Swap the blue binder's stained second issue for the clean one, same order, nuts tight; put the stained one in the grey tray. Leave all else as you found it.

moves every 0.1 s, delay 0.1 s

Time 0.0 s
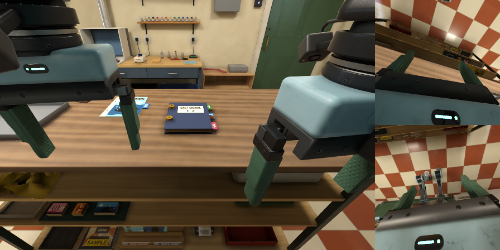C534 R531542281501600499599499512110e604508286 L463536296500600500401501487110e395505268 E493534

hold
B501498500
B505495501
B511489502
B516483502
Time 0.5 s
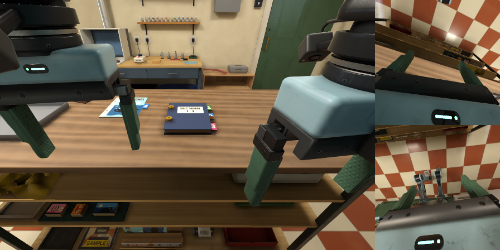C534 R531542281501600500599499512110e605508286 L463536296501600500401501487110e395505269 E493534

B521478503
B525474503
B529471504
B532468504
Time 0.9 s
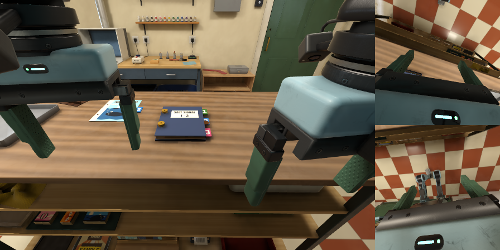C534 R531542281501600500599499512110e604508286 L463536296501600500401501487110e395505269 E493534

B533466505
B534464505
B535463505
B535464505
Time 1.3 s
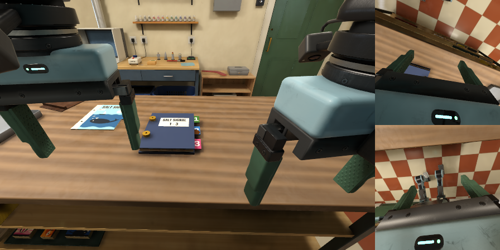C534 R531542281501600499599499512110e603508284 L463536296501600500401501487110e393505266 E493534

B534466505
B531468504
B528471504
B524475504
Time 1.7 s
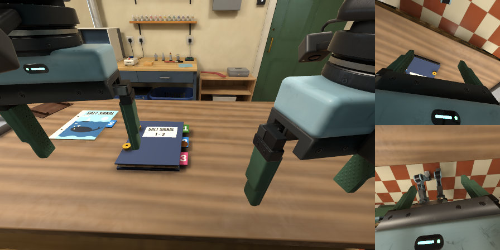C534 R531542281501600499599499512110e604508286 L463536296500600500401500487110e394504268 E493534

B521479503
B516483502
B511489501
B505494501
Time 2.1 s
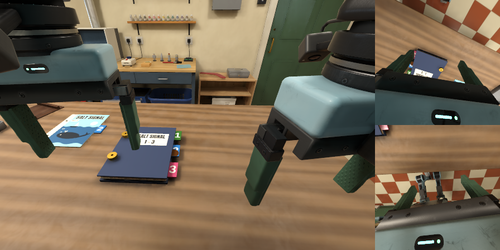C534 R531542281501600499599500512110e604508285 L463536296500600500401500487110e394504268 E493534

hold
hold
hold
hold
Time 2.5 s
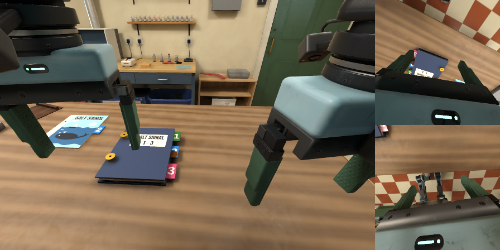C534 R531542281501600499599499512110e604508286 L463536296500600500401501487110e395505268 E493534

R500500501500501500500 L500501501
R497501503500507500500 L497505505500503500500
R494503507501516500500 L494510511500508500500
R489506513501528500500 L489519521500514500500
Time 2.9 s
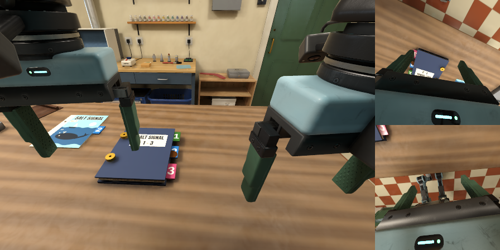C534 R530543283501600500600499501110e603508286 L461538298500600500400500492110e394507269 E493534

R486508518501539500460 L484527529500519500460
R483509522502546500460e485496507 L481532533500521500460
R482509522502549499460 L481533535500523500460
R482510522502550499465 L481533536500524500460
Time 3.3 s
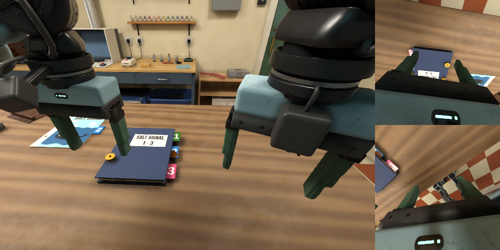C534 R523547291503600501580499440080e597506289 L454551312501600500403501523074e391518273 E493534

R483510522502551499500e480500509 L481534536500524500466e497521507
R483509522501550499500 L482532534501523500500e498517504
R482510521501550498500 L483529531501521501500
R482509521501550498500 L488521524501515501500
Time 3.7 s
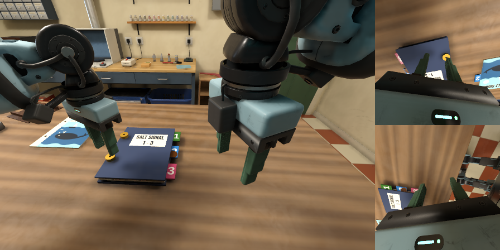C534 R516550300506600500526499403059e590505291 L447563325500600499414501551040e391524275 E493534

R482509521500550498500e478501508 L492514515500510500500
R483510521500550499500e478506510 L497507507
R482511520499550498500e479503507 L499502502501502500500
R481510520499551499500e478500505
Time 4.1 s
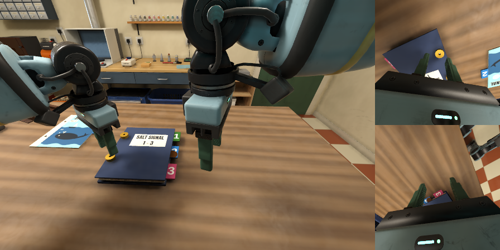C534 R509555309508600495453499412059e580505295 L444569331500600499421501561040e391528277 E493534

R481509520499550499500e479498503 L500499500
R481509521498550499500e480498502
R481509521498550500500
R480510521498550500500
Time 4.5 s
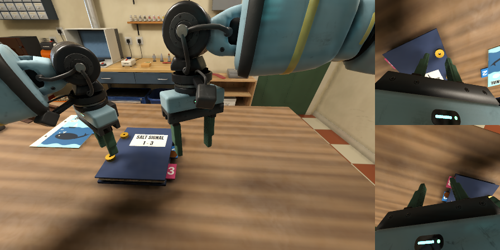C534 R500559318504599487405500468059e571504296 L444569331500600500421500562040e391528277 E493534

R480510521498550500500
R480509522498550501500
R480509522498550502500
R480510522498550502500e485499500
